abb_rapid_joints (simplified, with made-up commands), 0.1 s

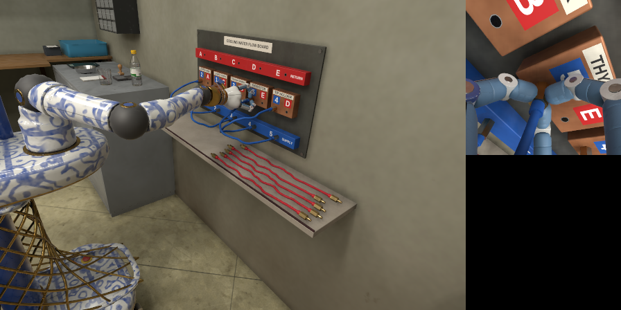R joints 67 94 89 97 17 -32 -49, 767 -167 997, 98 0 -20, 10 -86 50, 11, tips 0 -15 131, 10 5 129, -12 6 132. Torso joints 514. Base. Camera 6 -992 1314, 56 69 -46, 79 -61 4
MoveAbsJ [67.4,94.0,89.3,97.4,17.2,-31.9,-48.6], v10, fine, tool0;
g_MoveTo 10.7;
Set_thumb [0.0,-15.2,130.6];
Set_index [10.0,4.7,129.0];
Set_middle [-12.4,5.9,131.6];
Set_torso [513.8];
Set_base [0.0,0.0,0.0];

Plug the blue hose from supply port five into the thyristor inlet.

MoveAbsJ [67.8,94.1,89.2,97.9,16.9,-32.0,-48.5], v20, fine, tool0;
g_MoveTo 12.7;
Set_thumb [0.0,7.1,112.5];
Set_index [-15.0,-9.1,101.3];
Set_middle [16.8,-10.0,99.3];
Set_base [0.2,0.0,0.0];
